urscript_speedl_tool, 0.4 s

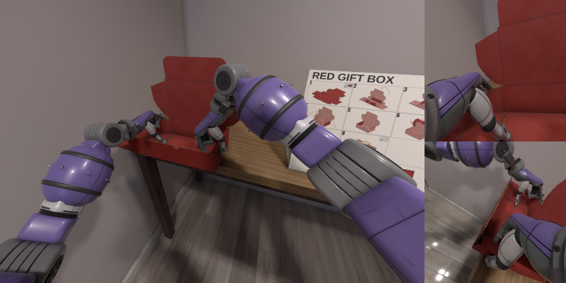R 5 305 386, 28 95 -11, -88 30 36, 20, tips 16 21 124, 16 68 124, 6 43 70, -10 41 63. L -188 308 535, 51 73 46, 11 47 -88, 62, tips 16 7 123, 15 -96 126, 6 -44 74, -10 -40 66. Base. Head 6 34. Camera 349, 0 56 83, 100 0 0

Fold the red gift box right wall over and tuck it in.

speedl(in_tool([-0.001, -0.012, -0.006, 0.00, 0.00, 0.00]), a=5) # right
rq_move(255) # right
set_thumb([0.000, 0.022, -0.004]) # right
set_index([0.002, -0.019, -0.003]) # right
set_middle([0.000, 0.000, -0.010]) # right
set_ring([0.000, 0.001, -0.007]) # right
speedl(in_tool([0.000, 0.000, 0.000, 0.00, 0.00, 0.00]), a=5) # left
rq_move(98) # left
set_thumb([0.000, 0.000, 0.000]) # left
set_index([0.003, 0.000, -0.001]) # left
set_middle([0.000, 0.000, 0.000]) # left
set_ring([0.000, 0.000, 0.000]) # left
set_base([0.000, 0.000, 0.000])
set_head([0.00, 0.00])
